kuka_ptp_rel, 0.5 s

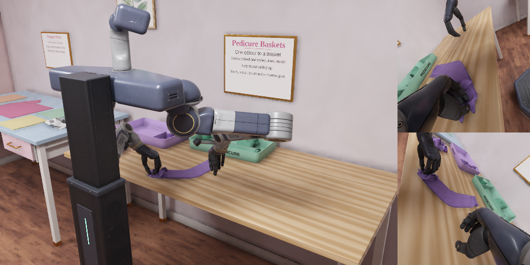R joints 49 82 -116 111 51 -36 34, 422 -82 87, 0 0 -100, 68 73 0, 28, tips 15 25 125, 21 68 125, 4 69 125, -13 69 121, -28 71 109. L joints 17 0 16 102 42 -101 -80, 359 239 16, 0 -7 -100, -55 83 -6, 6, tips 14 -36 125, 21 -57 126, 4 -57 125, -13 -57 122, -28 -60 109. Torso joints 609. Base. Camera -741 -921 751, 74 59 -32, 61 -79 -2

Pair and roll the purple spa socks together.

R: PTP_REL {A1 -0.06, A2 0.00, A3 0.01, A4 -0.05, A5 0.04, A6 0.00, A7 -0.01}
R: GRIP(28.8)
L: PTP_REL {A1 -0.43, A2 0.06, A3 -0.44, A4 -0.29, A5 -0.11, A6 0.73, A7 0.50}
L: GRIP(0.0)
L: SET_thumb({thumb_x 0.7, thumb_y -3.3, thumb_z -0.3})
L: SET_index({index_x 0.1, index_y 8.1, index_z -1.3})
L: SET_middle({middle_x 0.0, middle_y 7.5, middle_z 0.3})
L: SET_ring({ring_x -0.1, ring_y 7.0, ring_z 0.2})
L: SET_little({little_x 0.2, little_y 7.5, little_z 0.1})
